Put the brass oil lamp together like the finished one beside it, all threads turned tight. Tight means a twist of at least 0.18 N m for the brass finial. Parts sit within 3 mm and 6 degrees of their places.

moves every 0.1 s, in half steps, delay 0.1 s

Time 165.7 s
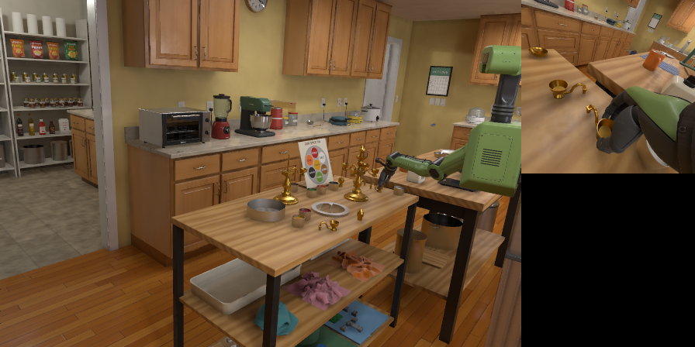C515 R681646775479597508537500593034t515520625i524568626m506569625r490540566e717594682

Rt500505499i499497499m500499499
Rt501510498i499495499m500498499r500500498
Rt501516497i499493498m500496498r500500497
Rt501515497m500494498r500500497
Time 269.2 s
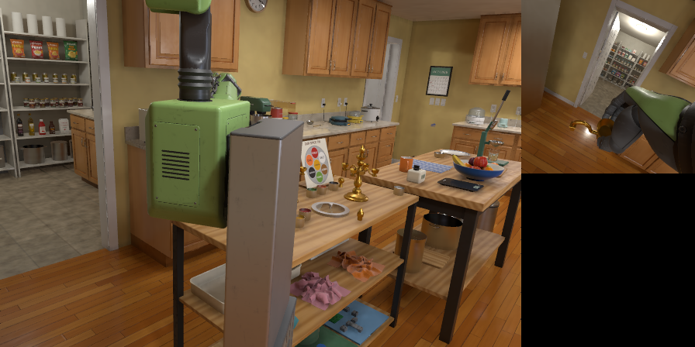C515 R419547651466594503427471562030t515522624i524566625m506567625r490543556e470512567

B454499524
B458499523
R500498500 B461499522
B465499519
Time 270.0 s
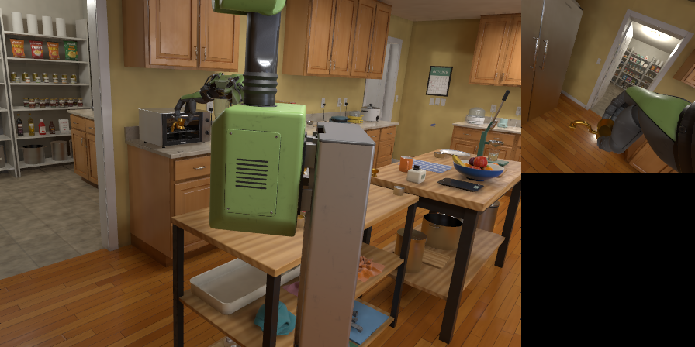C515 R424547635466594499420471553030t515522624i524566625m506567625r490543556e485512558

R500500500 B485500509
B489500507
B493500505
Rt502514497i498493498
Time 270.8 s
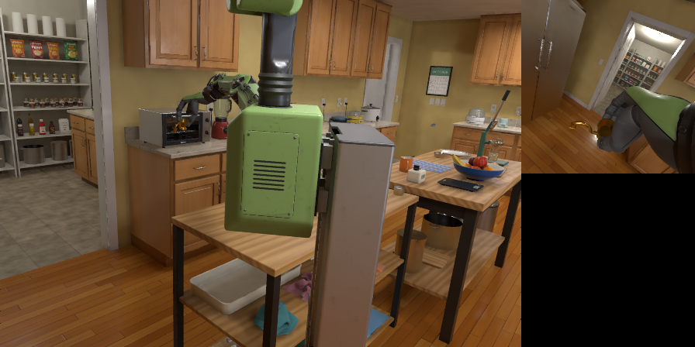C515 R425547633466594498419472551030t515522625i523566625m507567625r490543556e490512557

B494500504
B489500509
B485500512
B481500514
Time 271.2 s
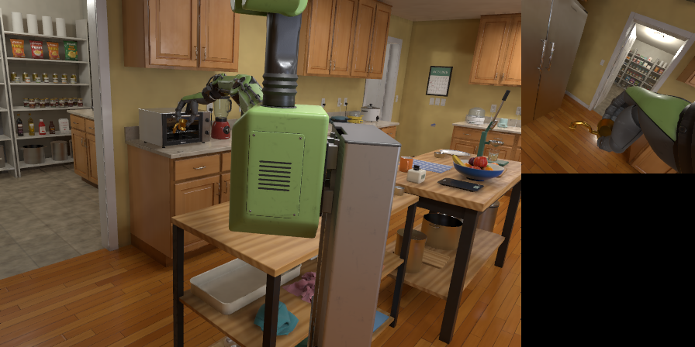C515 R424547630466594498418472549030t515522625i523566625m507567625r490543556e491512556

B477500516
B473500520
R500498497 B469499524
B465499527
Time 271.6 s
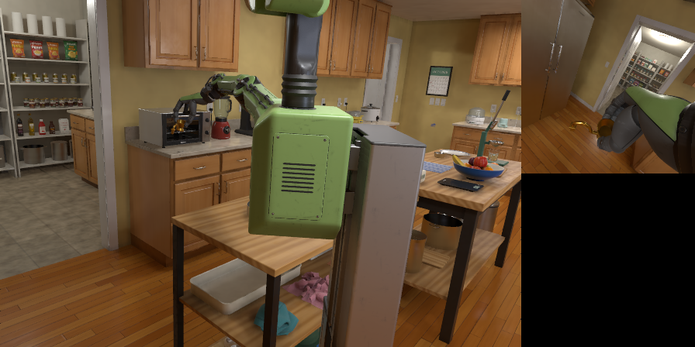C515 R424547625466594496415472545030t515522625i523566625m507567625r490543556e493512554

B461499529
B457499531
B454499536
B450498540
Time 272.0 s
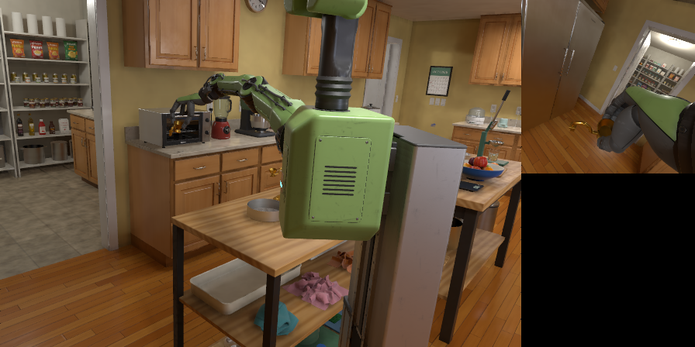C515 R423547614467594493412472537030t515522625i523566625m507567625r490543556e499512550

B447498543
R499498498 B444498544
B441498545
B438497549
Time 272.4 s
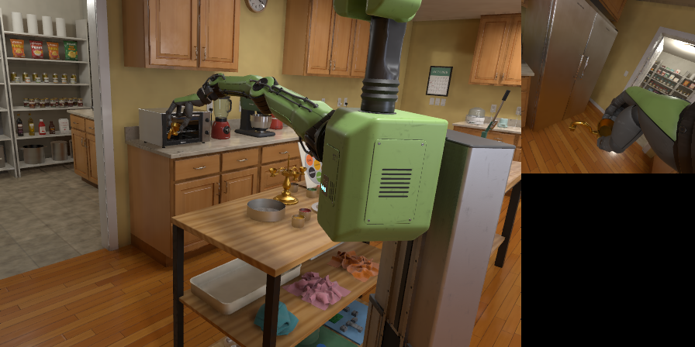C515 R424547600468594489408472527030t515522625i523566625m507567625r490543556e506512546

B435497552
B433497553
B431496554
B429496556
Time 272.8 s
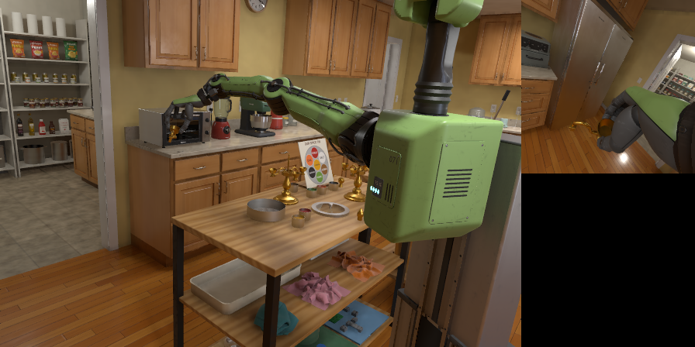C515 R427547583470594484405472513030t515522625i523566625m507567625r490543556e516512542

B427496557
B425496557
R502498499 B424495560
B422495560
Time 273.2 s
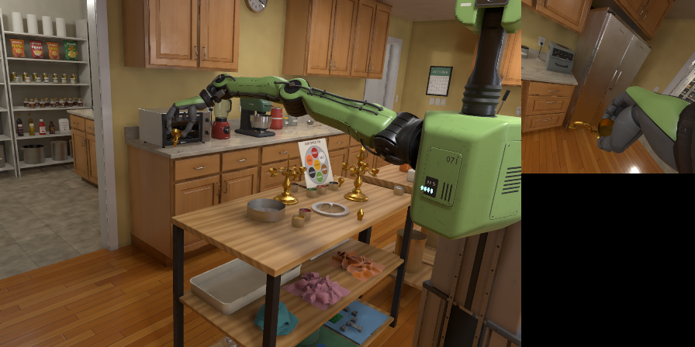C515 R433547564473594480404472496030t515522625i523566625m507567625r490543556e527512538

B421495560
B421495560
B420495562
R501500502 B420495561
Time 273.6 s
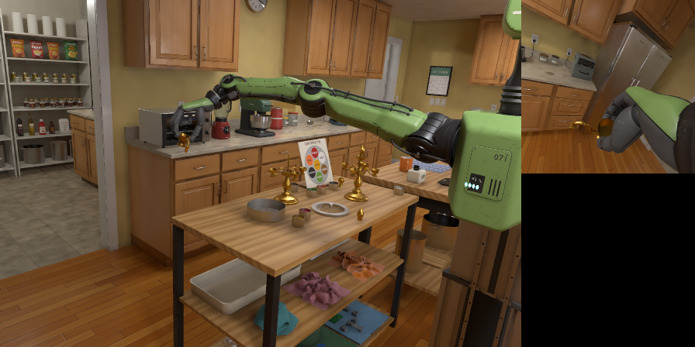C515 R443547546477594475406472479030t515522625i523566625m507567625r490543556e541512537

B420495562
B421495562
Rt503514497i500493498m499494498 B421495561
B421495560
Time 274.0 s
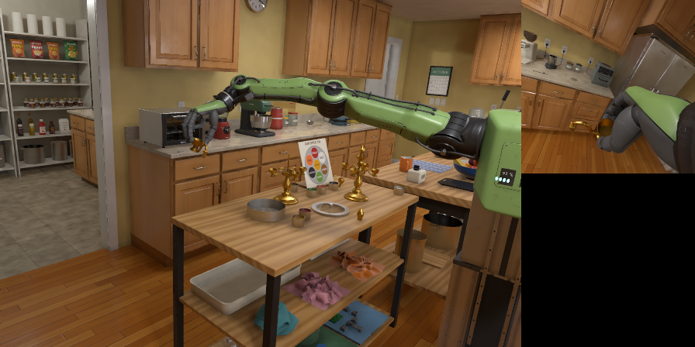C515 R456547529482594471412472462030t515522625i523566625m507567625r490543556e554512539

B422495560
B423495558
B424496557
Rt500513497 B425496555
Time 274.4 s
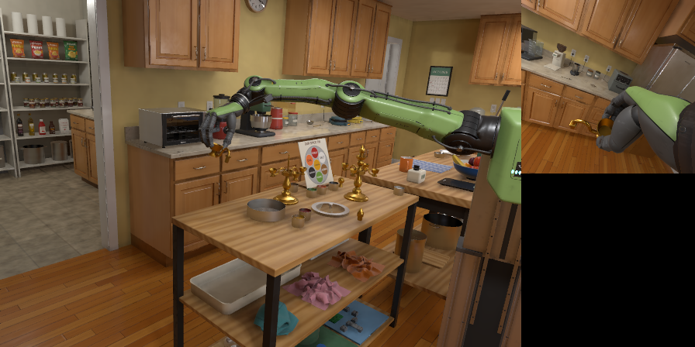C515 R472547516487594468420472447030t517522625i524566625m506567625r490543556e566512542

B427496554
B430496553
B432497551
R499500498 B434497549
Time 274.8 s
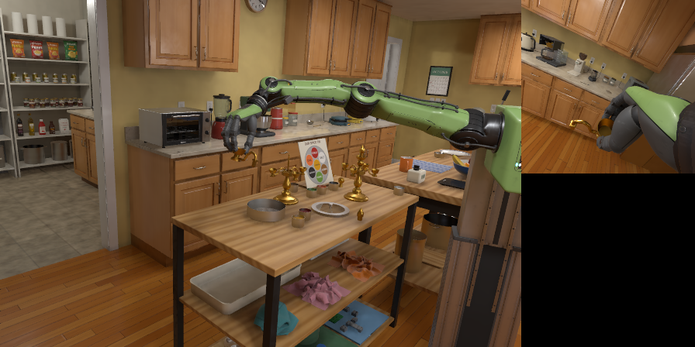C515 R489547507493594467430472435030t516522624i524566625m506567625r490543556e578512548

R498500501 B436497548
B439497546
B442498543
B445498540
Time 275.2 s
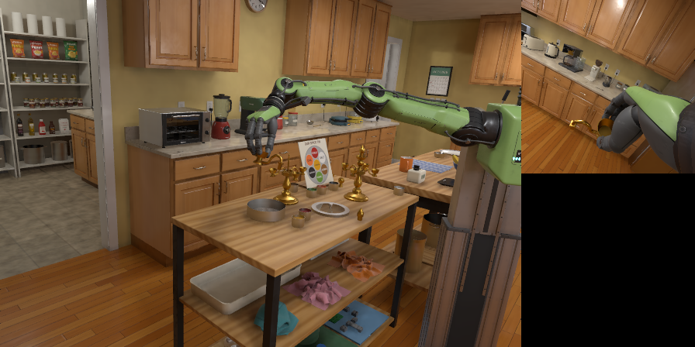C515 R504547501497594466440471426030t516522624i524566625m506567625r490543556e586512555

B449498539
B452498536
B455499533
B459499529
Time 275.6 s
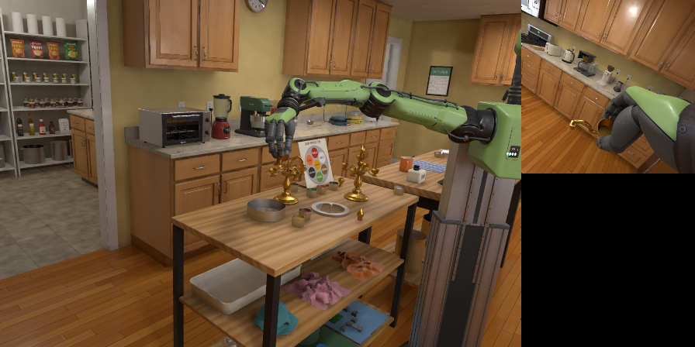C515 R517547497501594466449472419030t516522624i524566625m506567625r490543556e593512561

B462499528
R500500500 B466499525
B470499522
R500500500 B474499518
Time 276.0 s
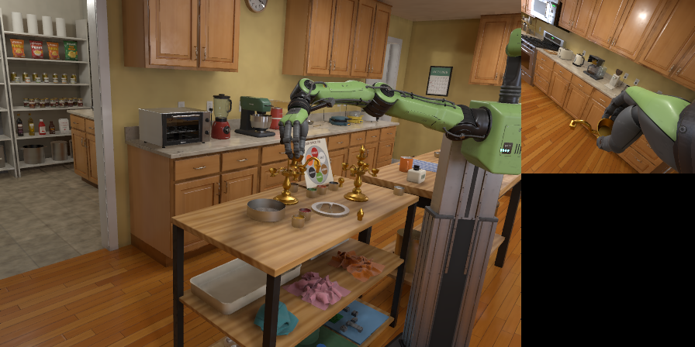C515 R526547496504594466455471415030t516522624i524566625m506567625r490543556e597512566

R498500501 B478500515
B482500512
B487500510
Rt499513497 B491500508
